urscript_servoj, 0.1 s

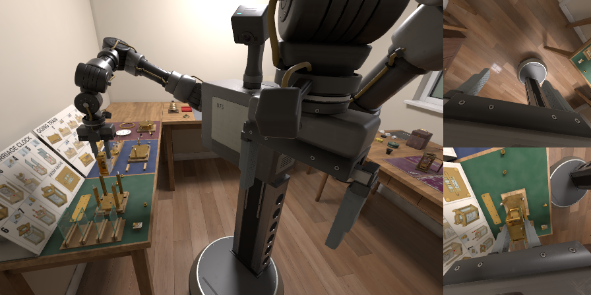R joints 126 44 -125 115 -72 19 96, 477 -337 241, -1 0 -100, -87 50 0, 30. L joints -16 147 34 103 -80 53 134, 426 376 477, 0 0 -100, 0 -100 0, 110. Torso joints 740. Base. Camera 618 461 647, -61 -64 -46, -74 67 5
servoj([2.2020, 0.7673, -2.1896, 2.0007, -1.2519, 0.3402, 1.6715]) # right
rq_move(186) # right
servoj([-0.2712, 2.5599, 0.6008, 1.8004, -1.3904, 0.9295, 2.3454]) # left
rq_move(0) # left
set_torso([0.740])
set_base([0.000, 0.000, 0.0000])

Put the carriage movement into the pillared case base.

servoj([2.1754, 0.7523, -2.1845, 1.9851, -1.2367, 0.3234, 1.6728]) # right
rq_move(255) # right
set_base([0.000, 0.000, -0.0004])
